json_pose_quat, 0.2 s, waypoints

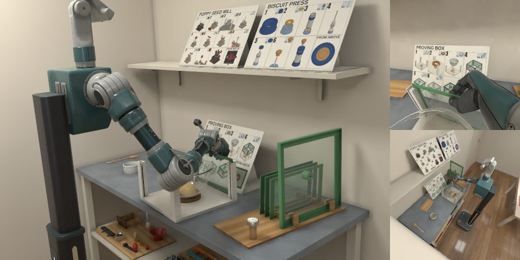R 589 -50 187, 15 65 -75, 99 -8 14, 0, tips 15 37 124, 20 52 125, 4 52 125, -12 51 122, -27 54 109. Base. Camera -549 -1362 710, 61 76 -23, 77 -63 -5
{"arm": {"position": [0.589, -0.050, 0.187], "rotation": [0.192, -0.669, -0.652, -0.301], "gripper": 0.000, "thumb": [0.015, 0.037, 0.124], "index": [0.020, 0.052, 0.125], "middle": [0.004, 0.052, 0.125], "ring": [-0.012, 0.051, 0.122], "little": [-0.027, 0.054, 0.109]}, "base": [0.000, 0.000, 0.000]}

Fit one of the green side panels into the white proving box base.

{"arm": {"position": [0.589, -0.051, 0.176], "rotation": [0.191, -0.670, -0.652, -0.300], "thumb": [0.014, 0.045, 0.121], "index": [0.020, 0.046, 0.122], "middle": [0.004, 0.052, 0.126], "ring": [-0.012, 0.050, 0.121]}}
